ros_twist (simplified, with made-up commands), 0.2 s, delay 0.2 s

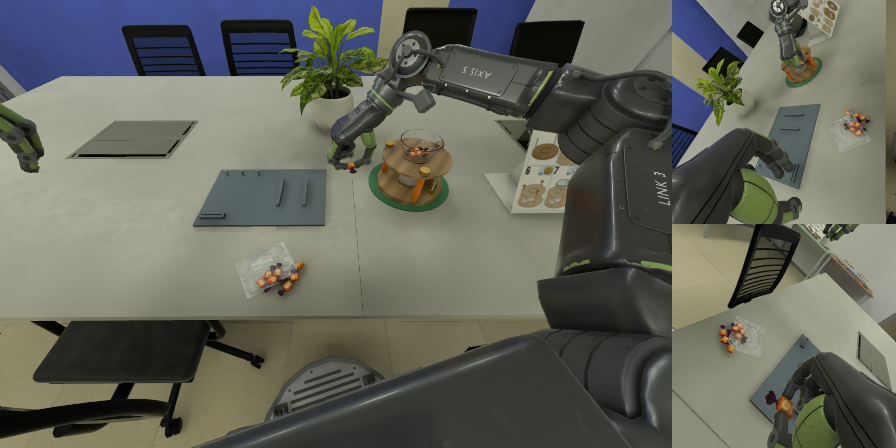R 492 -164 194, -1 0 -100, 6 100 0, 6, tips 18 31 107, 18 61 108, 7 44 67, -10 41 60, -21 40 54. L 424 313 339, 0 0 -100, -48 88 0, 29, tips 15 -25 125, 24 -68 125, 7 -69 125, -10 -40 66, -21 -39 59. Base. Head -16 50. Camera 96 -20 506, 61 -17 -77, -27 -96 0

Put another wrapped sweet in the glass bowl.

right_twist: {linear: {x: 0.111, y: -0.258, z: 0.027}, angular: {x: 0.00, y: 0.02, z: -1.13}}
right_gripper: {position: 0.000}
right_thumb: {thumb_x: 0.000, thumb_y: 0.000, thumb_z: 0.000}
right_index: {index_x: 0.000, index_y: 0.000, index_z: 0.000}
right_middle: {middle_x: 0.000, middle_y: 0.000, middle_z: 0.000}
right_ring: {ring_x: 0.000, ring_y: 0.000, ring_z: 0.000}
right_little: {little_x: 0.000, little_y: 0.000, little_z: 0.000}
left_twist: {linear: {x: 0.000, y: 0.000, z: 0.000}, angular: {x: 0.00, y: 0.00, z: 0.00}}
left_gripper: {position: 0.029}
left_thumb: {thumb_x: 0.000, thumb_y: 0.000, thumb_z: 0.000}
left_index: {index_x: 0.000, index_y: 0.000, index_z: 0.000}
left_middle: {middle_x: 0.000, middle_y: 0.000, middle_z: 0.000}
left_ring: {ring_x: 0.000, ring_y: 0.000, ring_z: 0.000}
left_little: {little_x: 0.000, little_y: 0.000, little_z: 0.000}
cmd_vel: {linear: {x: 0.000, y: 0.000}, angular: {z: 0.00}}
head: {pan: 0.00, tilt: 0.00}
